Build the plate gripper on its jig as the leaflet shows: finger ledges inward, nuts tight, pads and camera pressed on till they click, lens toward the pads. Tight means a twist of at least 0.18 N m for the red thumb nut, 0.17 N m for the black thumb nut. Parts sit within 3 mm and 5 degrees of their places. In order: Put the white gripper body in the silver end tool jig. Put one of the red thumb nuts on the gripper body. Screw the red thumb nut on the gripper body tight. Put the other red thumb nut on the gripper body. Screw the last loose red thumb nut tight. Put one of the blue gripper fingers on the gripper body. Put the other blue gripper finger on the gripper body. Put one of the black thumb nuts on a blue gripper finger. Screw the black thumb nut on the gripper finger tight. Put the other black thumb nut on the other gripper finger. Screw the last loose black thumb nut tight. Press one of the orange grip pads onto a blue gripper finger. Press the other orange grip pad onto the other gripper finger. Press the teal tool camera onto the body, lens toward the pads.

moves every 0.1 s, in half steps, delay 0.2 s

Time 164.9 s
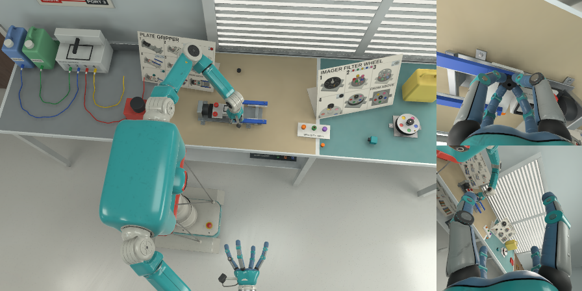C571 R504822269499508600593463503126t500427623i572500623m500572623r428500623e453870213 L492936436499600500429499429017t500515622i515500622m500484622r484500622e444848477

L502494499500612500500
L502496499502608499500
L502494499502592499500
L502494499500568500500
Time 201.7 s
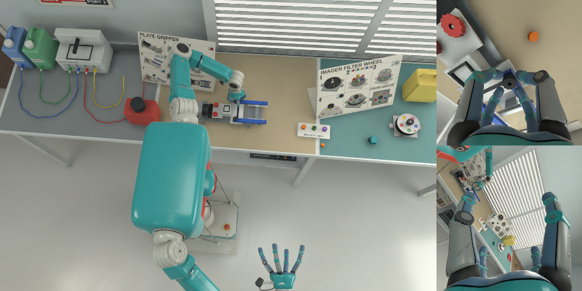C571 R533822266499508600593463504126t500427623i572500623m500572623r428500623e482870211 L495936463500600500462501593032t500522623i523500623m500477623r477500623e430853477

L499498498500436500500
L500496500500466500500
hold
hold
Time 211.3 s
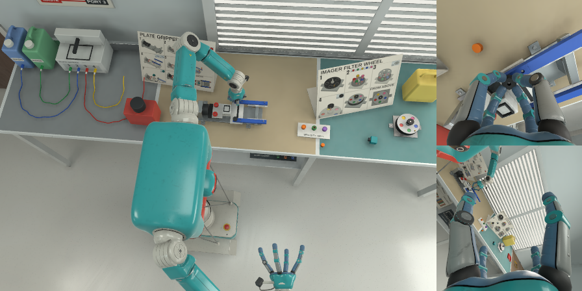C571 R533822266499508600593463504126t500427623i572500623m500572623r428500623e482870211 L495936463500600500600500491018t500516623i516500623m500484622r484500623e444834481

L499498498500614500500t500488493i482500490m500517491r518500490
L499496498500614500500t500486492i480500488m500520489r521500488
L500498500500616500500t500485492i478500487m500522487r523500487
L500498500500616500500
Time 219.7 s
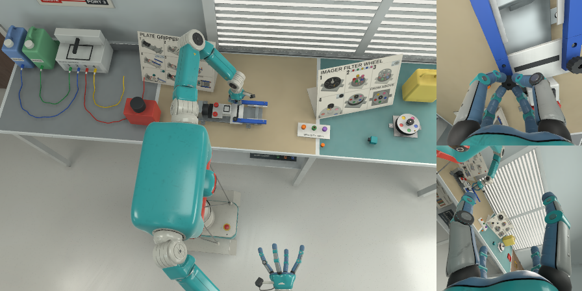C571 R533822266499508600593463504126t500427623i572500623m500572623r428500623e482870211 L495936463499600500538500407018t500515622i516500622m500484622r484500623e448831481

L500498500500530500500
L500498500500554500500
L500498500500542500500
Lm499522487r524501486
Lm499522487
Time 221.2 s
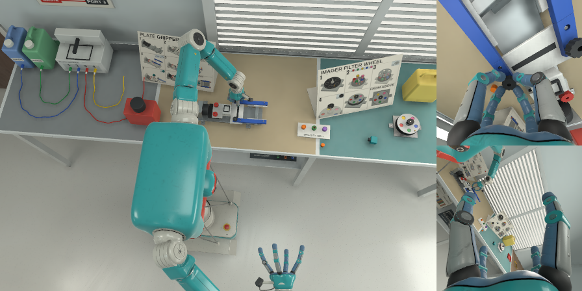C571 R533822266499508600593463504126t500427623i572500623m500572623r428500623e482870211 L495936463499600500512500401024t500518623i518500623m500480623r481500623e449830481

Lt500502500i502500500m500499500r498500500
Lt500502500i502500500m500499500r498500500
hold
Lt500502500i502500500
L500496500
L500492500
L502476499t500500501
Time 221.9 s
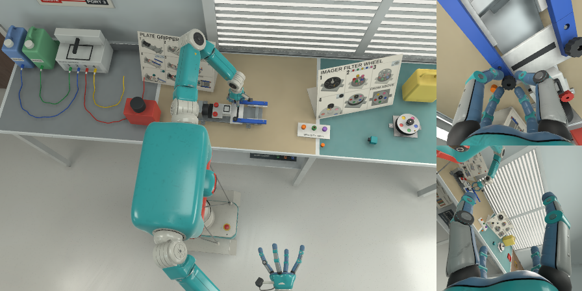C571 R533822266499508600593463504126t500427623i572500623m500572623r428500623e482870211 L495936463499600500512500401031t500522623i522500623m500478623r478500623e449830481

L504462492500494500500
L516464471500470500500
L525476451500444500500
L529492443500422500500
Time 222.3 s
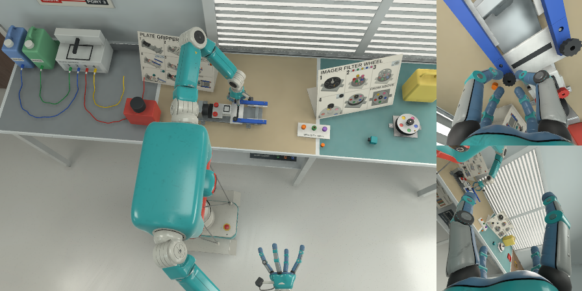C571 R533822266499508600593463504126t500427623i572500623m500572623r428500623e482870211 L496931461499600500516500401031t500522623i523500623m500478623r478500623e451824480

L528506444499410498500
L522514453499402498500
L518514467500398500500
L508508491500400500500
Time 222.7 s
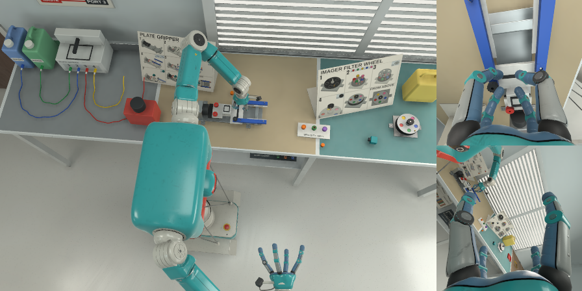C571 R533822266499508600593463504126t500427623i572500623m500572623r428500623e482870211 L502931449499600499569500427031t500522624i523500623m500478623r478500623e450840480

L498500514500400497500
L486492541499400498500
L477486562499400498500e456470505
L470484583500400500500e452466503
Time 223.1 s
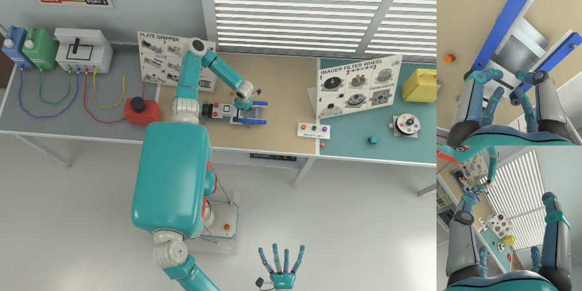C571 R533822266499508600593464504126t500427623i572500623m500572623r428500623e482870211 L503932449500600499600500494031t500522624i523500623m500478623r478500623e446844480

L464486592500402500500
L462494596500406500500
L460504593500410500500
L462522576500428500500
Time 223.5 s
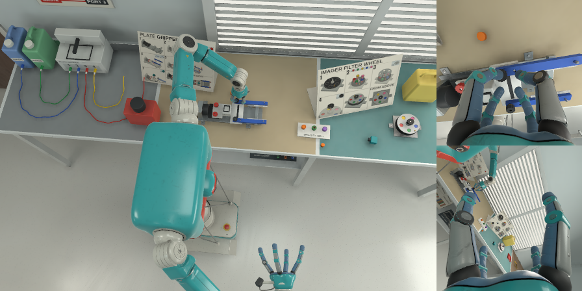C571 R533822266499508600593464504126t500427623i572500623m500572623r428500623e482870211 L496929467500600499577500564031t500522624i523500623m500478623r478500623e435838480

L468536557500448500500
L478540531500470500500
L487536512500486500500
L494520502
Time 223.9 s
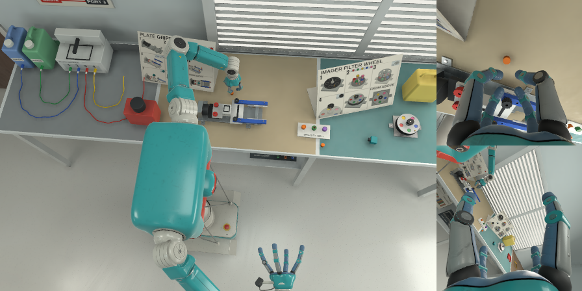C571 R533822266499508600593463504126t500427623i572500623m500572623r428500623e482870211 L489935482500600499538501592031t500522624i523500623m500478623r478500623e429843479

hold
hold
hold
hold
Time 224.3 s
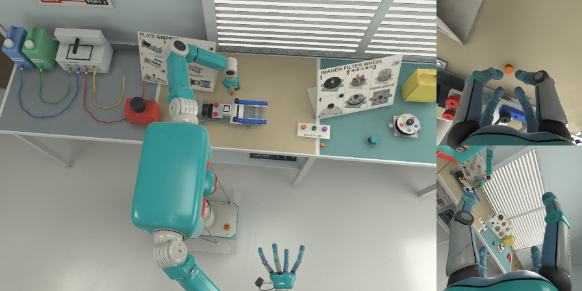C571 R533822266499508600593463504126t500427623i572500623m500572623r428500623e482870211 L488939483500600499535501594031t500522624i523500623m500478623r478500623e428845479

L499512498t500501500i501500501m500498501r499500500
L499526498
L498534501503500500500i501500500
L498538501m500499500r499500500
L499536498
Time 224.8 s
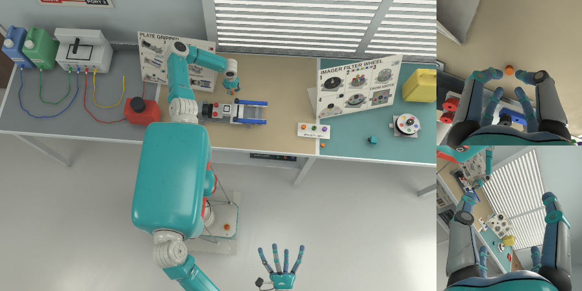C571 R533822266499508600593463504126t500427623i572500623m500572623r428500623e482870211 L488943483500600500535500594033t500523624i524500623m500477624r477500623e429849478

L499530498
L498522501
L500516500
hold
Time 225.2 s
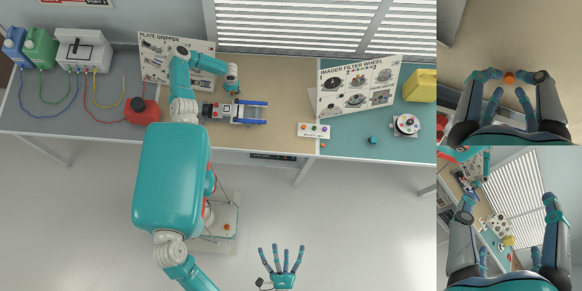C571 R533822266499508600593463504126t500427623i572500623m500572623r428500623e482870211 L488951483500600501535500594034t500523624i524500623m500476623r476500623e430855477

hold
hold
hold
hold
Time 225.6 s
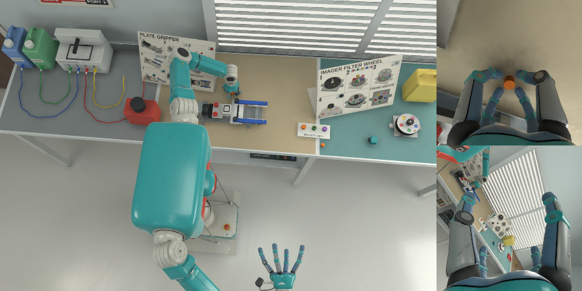C571 R533822266499508600593463504126t500427623i572500623m500572623r428500623e482870211 L488953483500600501535499594034t500523624i524500623m500476623r476500623e430856476

Lt500494500i496500501m500506500r505500500
L498498501
Lt500494500i495500500m500506500r506500500
Lt500494500i493500500m500506500r506500500
Lt500494500i494500500m500506500r506500500
Lt500494500i494500500m500506500r506500500
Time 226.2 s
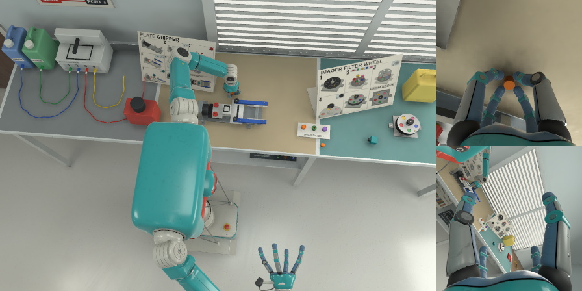C571 R533822266499508600593463504126t500427623i572500623m500572623r428500623e482870211 L488953483500600501535499594022t500517624i520500624m500482624r481500623e430856477

Lt500499499i493500499m500502499r506500499
Li495500499r501500499
Lt500489494i487500493m500515492r513500493
Lt500481489i477500484m500526484r524500484
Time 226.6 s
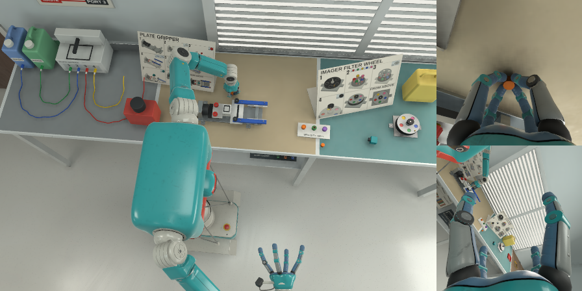C571 R533822266499508600593463504126t500427623i572500623m500572623r428500623e482870211 L488953483500600501535499594016t500514624i514500624m500484624r485500624e430856477

Lt500476485i469500477m500533477r532500477
hold
Lt500478486i471500479
Lr530500479
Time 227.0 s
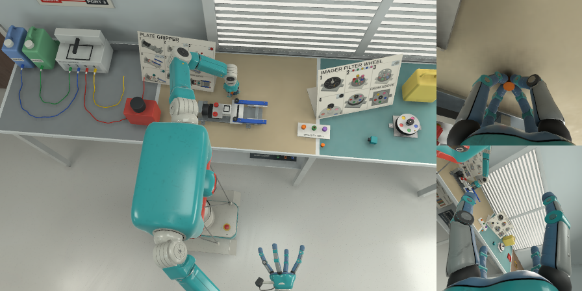C571 R533822266499508600593463504126t500427623i572500623m500572623r428500623e482870211 L488953483500600501535499594011t500511623i512500623m500486623r487500623e430856477

hold
hold
hold
hold
L503482498
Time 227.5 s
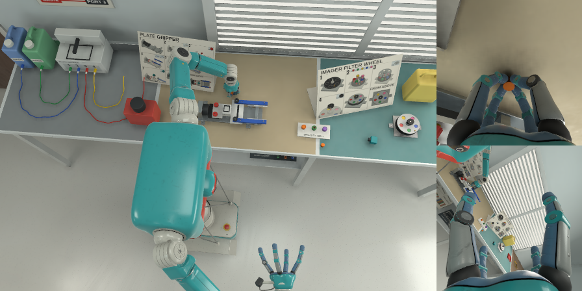C571 R533822266499508600593463504126t500427623i572500623m500572623r428500623e482870211 L488953483500600501535499594011t500511623i512500623m500486623r487500623e430856477

L508464494
L522452489500500497500
L535446483504498492500
L554440479508500481500
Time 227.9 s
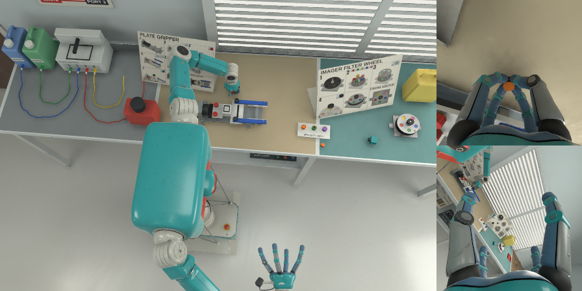C571 R533822266499508600593463504126t500427623i572500623m500572623r428500623e482870211 L490947481501600501535499594011t500511623i512500623m500486623r487500623e431851478

L570438473513500470500
L573450467515502461500
L575460463519504456500
L574470449519506458500
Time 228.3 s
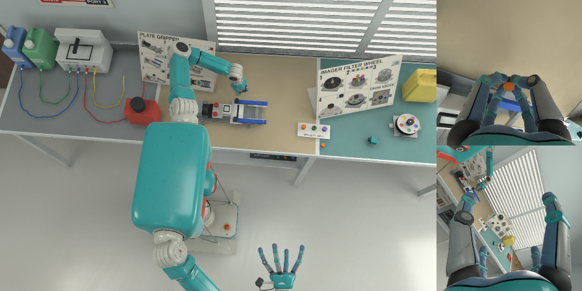C571 R533822266499508600593463504126t500427623i572500623m500572623r428500623e482870211 L505935476521597510534483593011t500511623i512500623m500486623r487500623e430848478

L571478431517510470500
L562490413509516498500
L554502402500520523500
L543504400492520539500
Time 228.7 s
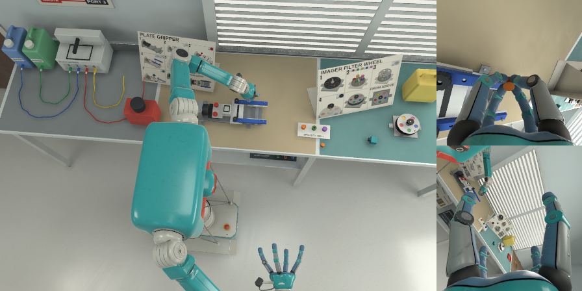C571 R533822266499508600593463504126t500427623i572500623m500572623r428500623e482870211 L521930462540590517537467587011t500511623i512500623m500486623r487500623e435860476

L531504404488520544500
L522498416487518540500
L514496432488514534500
L509500448489512526500
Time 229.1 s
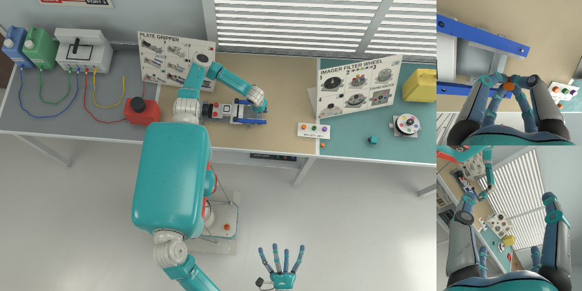C571 R533822266499508600593464503126t500427623i572500623m500572623r428500623e482870211 L528932441514599507556487582011t500511623i512500623m500486623r487500623e458867472

L505504464492508516500
L501502482496504508500
hold
L499498498
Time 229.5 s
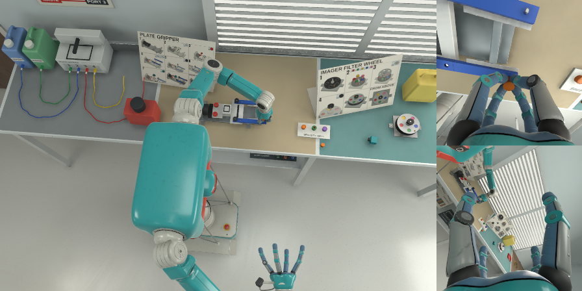C571 R533822266499508600593464504126t500427623i572500623m500572623r428500623e482870211 L529933433500600501562499578011t500511623i512500623m500486623r487500623e467871468

hold
hold
hold
L500500503
L500502503
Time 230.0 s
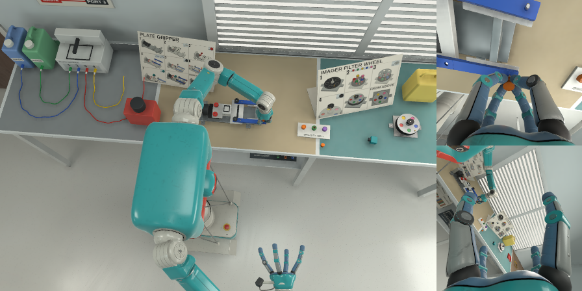C571 R533822266499508600593464504126t500427623i572500623m500572623r428500623e482870211 L529933433500600501562499578011t500511623i512500623m500486623r487500623e467871468

L498506501
L500506500
L500504500
L500502500
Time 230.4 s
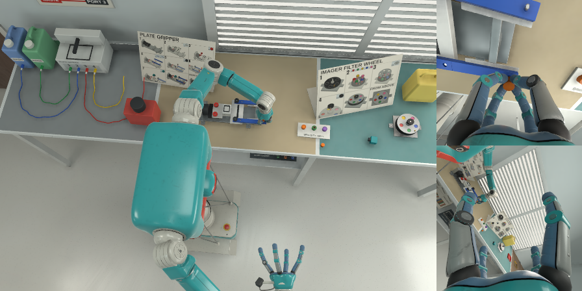C571 R533822266499508600593463504126t500427623i572500623m500572623r428500623e482870211 L529934433500600501562499578011t500511623i512500623m500486623r487500623e467871468

L498502501
L498504501
L498504501
L498504501
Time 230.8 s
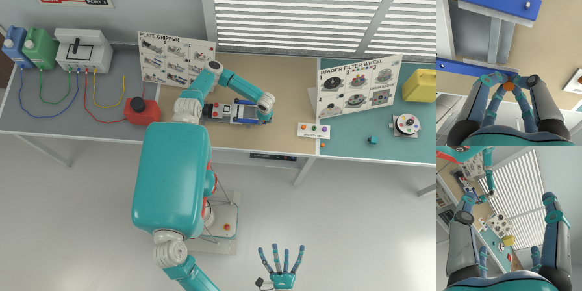C571 R533822266499508600593464504126t500427623i572500623m500572623r428500623e482870211 L529935433500600501562499578011t500511623i512500623m500486623r487500623e467872468

L498506501i471500478m499531478r530500478
L500508500
hold
hold
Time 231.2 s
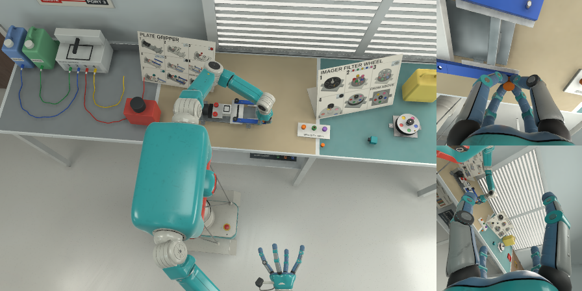C571 R533822266499508600593463504126t500427623i572500623m500572623r428500623e482870211 L529937433500600501562499578011t500511623i512500623m500486623r487500623e467873467

L498500501
Lm499531478
Lm499531478
L498502501m499531478
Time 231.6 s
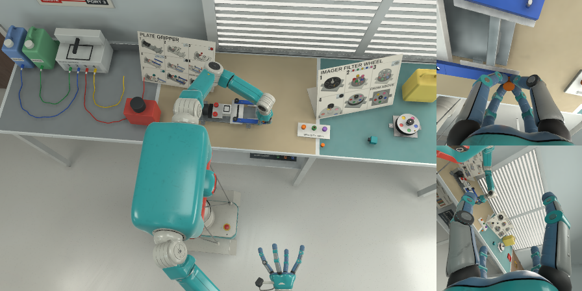C571 R533822266499508600593463504126t500427623i572500623m500572623r428500623e482870211 L529937433500600501562499578011t500511623i512500623m500486623r487500623e467873467

L498506501m499531478
L497508500m499531478
L498512501m499531478
L498516501m499531478
L498518501m498531479
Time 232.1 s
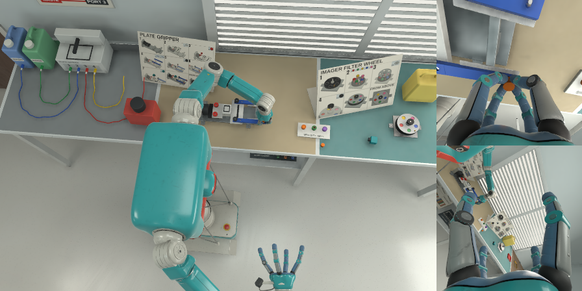C571 R533822266499508600593463504126t500427623i572500623m500572623r428500623e482870211 L529937433501600501562499578011t500511623i512500622m500486623r487500623e467873467

L498520501m498531479
L498524501m500531478
L498526501
L501500502
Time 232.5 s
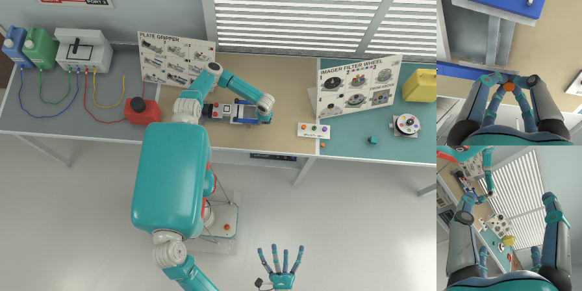C571 R533822266499508600593463504126t500427623i572500623m500572623r428500623e482870211 L529938433501600501562499578011t500511623i512500622m500487623r488500622e467873467

hold
hold
hold
hold
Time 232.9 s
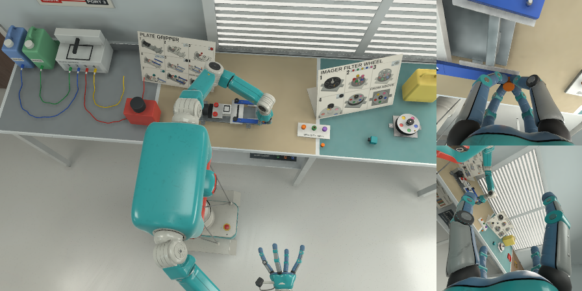C571 R533822266499508600593463504126t500427623i572500623m500572623r428500623e482870211 L529938433500600501562499578011t500511623i512500622m500486623r488500623e467873467

hold
L498500501
L498498501
L498496501
L498494501
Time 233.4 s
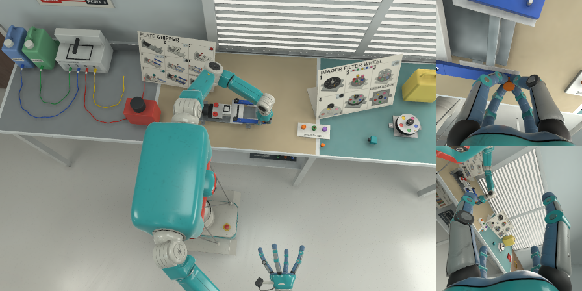C571 R533822266499508600593464504126t500427623i572500623m500572623r428500623e482870211 L529937433500600501562499578011t500511623i512500622m500486623r487500623e467873467

hold
L498494501
hold
hold
hold
L497498500
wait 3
L498496501t500486492i481500489m500521488r520500488
L498494501t500498499i496500499m500504499r504500499
Lt500501500i501500500m500499500r499500500
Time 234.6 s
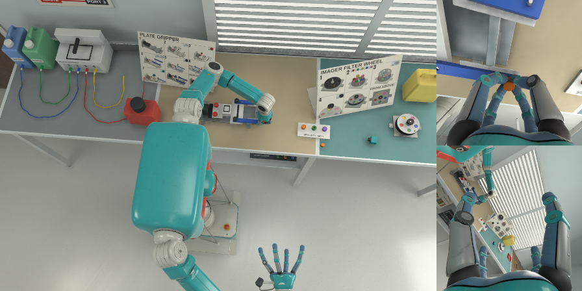C571 R533822266499508600593464504126t500427623i572500623m500572623r428500623e482870211 L529937433500600501562499578012t500511623i512500622m500486623r487500623e467873467

L498494501t500502500i502500500m500498500r498500500
Lt500503499i503500499m500497499r497500499
Lt500506499i506500499m500495499r495500499
Lt500508500i508500500m500492499r492500499
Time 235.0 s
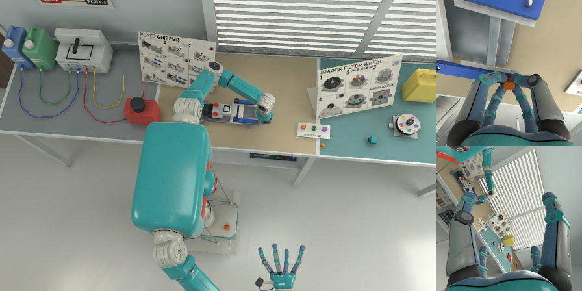C571 R533822266499508600593464504126t500427623i572500623m500572623r428500623e482870211 L529937433500600501562499578018t500514623i515500623m500483624r484500624e467873467

Lm500495500r494500500
Lr497500500
hold
hold
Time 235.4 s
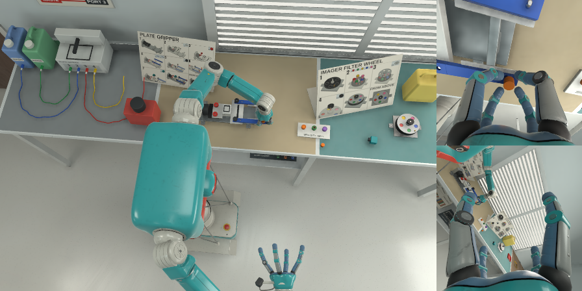C571 R533822266499508600593464504126t500427623i572500623m500572623r428500623e482870211 L529937433500600501562499578032t500522623i523500623m500477623r477500623e467872467

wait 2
L500496500
L500488500
L502468499
L514456492497500492500
L542462476492500479500
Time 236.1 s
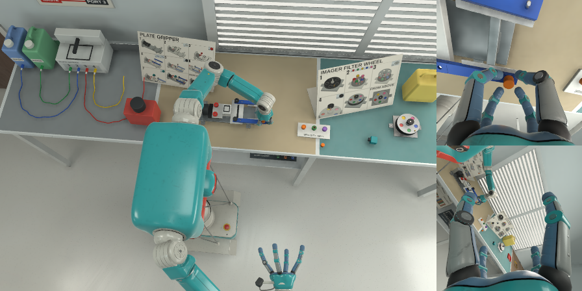C571 R533822266499508600593464504126t500427623i572500623m500572623r428500623e482870211 L530934433500600501562499578032t500522623i523500623m500477623r477500623e467871468

L565476461486502465500
L578490451482502453500
L582498446479502446500
L577500447478502444500
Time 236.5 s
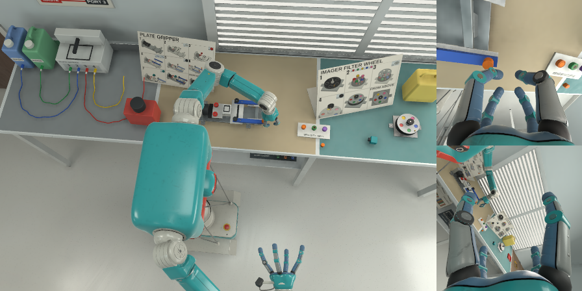C571 R533822266499508600593464504126t500427623i572500623m500572623r428500623e482870211 L543929425524597491562492578032t500522623i523500623m500477623r477500623e468874466

L571496449478504444500
L562492453480502447500
L553488457483502450500
L539486468486502458500
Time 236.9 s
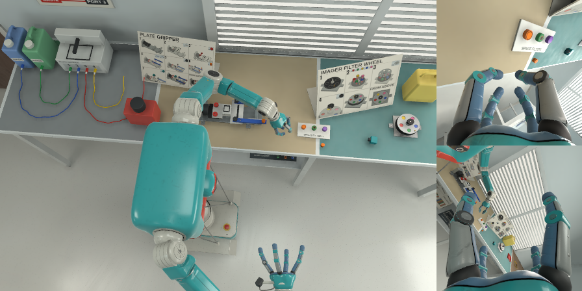C571 R533822266499508600593464504126t500427623i572500623m500572623r428500623e482870211 L560928414559577477557480580032t500522623i523500623m500477623r477500623e465884459

L524488479490500470500
L510492490495500484500
hold
hold
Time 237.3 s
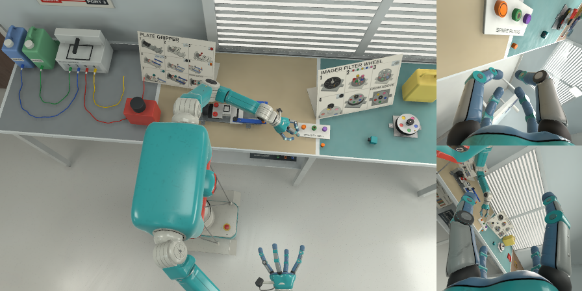C571 R533822266499508600593463504126t500427623i572500623m500572623r428500623e482870211 L567925408575560471552473581032t500522623i523500623m500477623r477500623e462891454

hold
hold
B502500500
B512500500
B527500500
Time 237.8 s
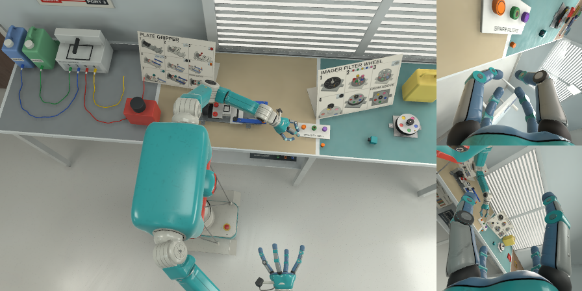C571 R533822266499508600593463504126t500427623i572500623m500572623r428500623e483870211 L567925408575559471552473581032t500522623i523500623m500477623r477500623e462891454

B540500500
B549500499
B554500499
B556500499
